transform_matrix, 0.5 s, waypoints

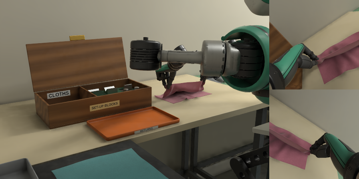R 566 -117 71, 21 12 -97, 98 0 21, 0, tips 15 40 125, 23 48 125, 6 48 125, -10 43 56, -22 42 51. L 565 111 70, 21 -11 -97, -98 -1 -21, 0, tips 14 -39 125, 25 -47 125, 7 -49 126, -10 -43 56, -22 -42 51. Base. Camera -514 946 434, 82 -50 -27, -52 -85 -1
right matrix: -0.022 0.977 0.210 0.566 0.993 -0.003 0.116 -0.117 0.114 0.211 -0.971 0.071; gripper: 0.000; thumb: 0.015 0.040 0.125; index: 0.023 0.048 0.125; middle: 0.006 0.048 0.125; ring: -0.010 0.043 0.056; little: -0.022 0.042 0.051
left matrix: -0.018 -0.977 0.210 0.565 -0.994 -0.006 -0.112 0.111 0.111 -0.211 -0.971 0.070; gripper: 0.000; thumb: 0.014 -0.039 0.125; index: 0.025 -0.047 0.125; middle: 0.007 -0.049 0.126; ring: -0.010 -0.043 0.056; little: -0.022 -0.042 0.051
base: 0.000 0.000 0.000

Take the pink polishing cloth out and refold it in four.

right matrix: -0.034 0.959 0.280 0.536 0.993 0.002 0.114 -0.117 0.109 0.282 -0.953 0.036; thumb: 0.017 0.060 0.118; index: 0.021 0.039 0.121; middle: 0.005 0.041 0.121; ring: -0.010 0.041 0.057; little: -0.021 0.041 0.051
left matrix: -0.024 -0.960 0.277 0.535 -0.994 -0.005 -0.105 0.112 0.102 -0.278 -0.955 0.034; thumb: 0.017 -0.059 0.118; index: 0.021 -0.040 0.122; middle: 0.006 -0.040 0.121; ring: -0.011 -0.043 0.056; little: -0.021 -0.041 0.052
